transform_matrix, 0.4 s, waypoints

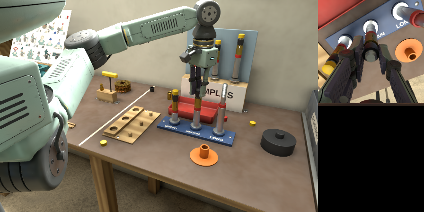R 754 -140 927, 0 1 -100, -48 -88 -1, 22. Base. Camera 66 -329 1236, 79 39 -47, 44 -90 -1
matrix: 0.877 -0.481 0.003 0.754 -0.481 -0.877 0.006 -0.140 -0.001 -0.007 -1.000 0.927; gripper: 0.022
base: 0.000 0.000 0.000

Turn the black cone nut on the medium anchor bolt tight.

matrix: 0.681 -0.732 -0.003 0.754 -0.732 -0.681 0.009 -0.140 -0.009 -0.004 -1.000 0.924; gripper: 0.000
